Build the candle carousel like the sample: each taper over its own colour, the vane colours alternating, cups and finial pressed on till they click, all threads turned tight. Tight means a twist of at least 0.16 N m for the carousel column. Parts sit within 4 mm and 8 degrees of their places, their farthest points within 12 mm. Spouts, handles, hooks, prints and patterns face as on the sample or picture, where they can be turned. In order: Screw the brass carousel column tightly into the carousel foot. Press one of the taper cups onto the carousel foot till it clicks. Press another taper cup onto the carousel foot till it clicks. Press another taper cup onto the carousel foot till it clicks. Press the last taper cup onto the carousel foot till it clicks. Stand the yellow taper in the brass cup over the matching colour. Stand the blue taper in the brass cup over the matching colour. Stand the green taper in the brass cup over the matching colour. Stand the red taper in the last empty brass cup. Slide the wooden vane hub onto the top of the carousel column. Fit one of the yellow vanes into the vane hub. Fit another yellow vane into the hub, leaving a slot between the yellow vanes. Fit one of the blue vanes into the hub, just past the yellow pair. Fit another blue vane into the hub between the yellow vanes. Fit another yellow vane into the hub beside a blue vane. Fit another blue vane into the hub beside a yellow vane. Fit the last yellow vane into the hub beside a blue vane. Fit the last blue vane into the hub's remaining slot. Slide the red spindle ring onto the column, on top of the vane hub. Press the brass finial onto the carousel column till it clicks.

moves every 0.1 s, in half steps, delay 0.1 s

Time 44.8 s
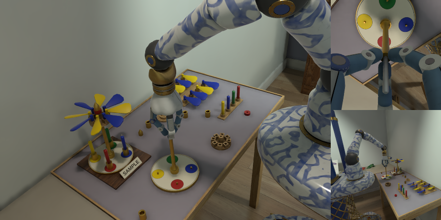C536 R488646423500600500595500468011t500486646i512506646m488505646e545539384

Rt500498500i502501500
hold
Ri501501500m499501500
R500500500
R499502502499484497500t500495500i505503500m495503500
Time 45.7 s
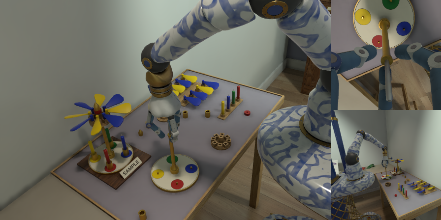C536 R487648424505600500600495497030t500477646i521511646m480511646e542540387

R498512496504398486500
R499512497509398487500
R499514497514400486500
R501516496519402486500
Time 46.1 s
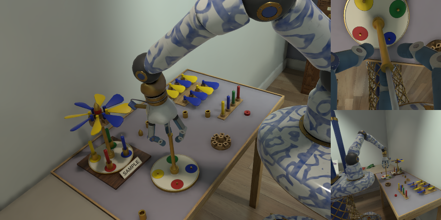C536 R487651423512599511574483565035t500474647i522513646m478512646e540542388

R503518495522404488500
R505518496523404494500
R505518496524406499500
R507520497525410502500
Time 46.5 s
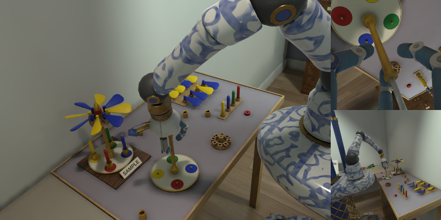C536 R487654423503594534510466593035t500474647i522513646m478512646e543541382

R508522498523412506500
R507530497517430507500
R504540501508460506500
R502558501505482503500
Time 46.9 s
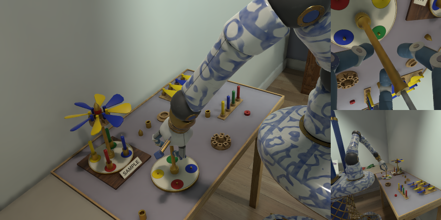C536 R488659423476587542457451576035t500474647i522513646m478513646e549541374

R499576502
R500576500500500500500
R500558500
R502536501
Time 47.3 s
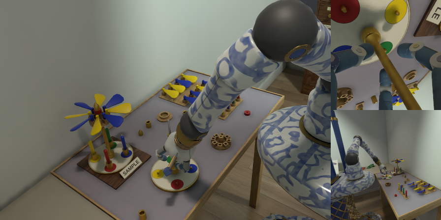C536 R488674423472586542451449571035t500474647i522513646m478512646e542552367

R502516501
hold
hold
hold
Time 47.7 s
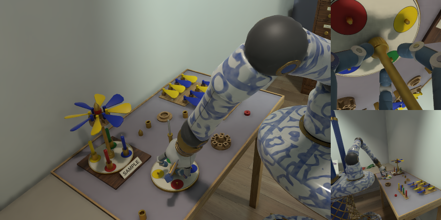C536 R488679423472586542451449571035t500474647i522513646m478512646e539556366

hold
R502508497
R503514495i498499500m502499500
R502510497i496498500m504498500
hold
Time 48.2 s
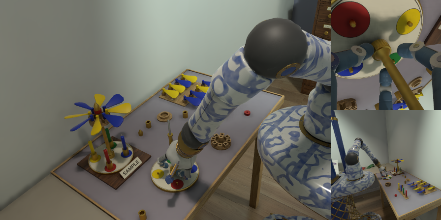C536 R488680422472586542451449571035t500474647i522513646m478512646e539558366

Ri496498500m504498500
R500500500i496498500m504498500
Ri496498500m504498500
Ri496498500m504498500
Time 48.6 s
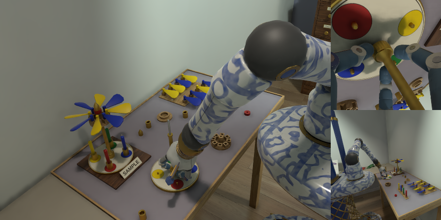C536 R488681422472586542451449571028t500474647i517510647m482510646e539558365

Ri496497500m504498500
Ri496497500m504498500
Ri496497500m504498500
Ri495498500m504497500
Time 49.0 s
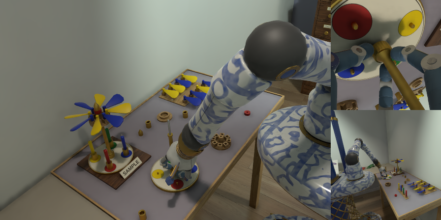C536 R488681422472586542451449571022t500474647i513507647m487508647e539558365

Rt500504499i495498498m504497498
Rt500516493i481489487m519489487
Rt500529485i467481471m533481471
Rt500533478i459477455m540477456
Ri459477454
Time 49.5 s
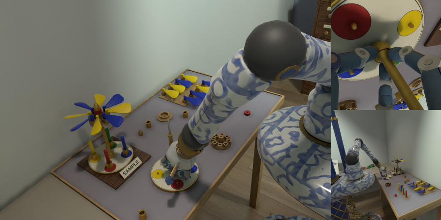C536 R488681422471586542451449571014t500480644i511506647m489505646e539558365

Rt500529481m540478456
Ri459477455m540477457
hold
hold
R502510501
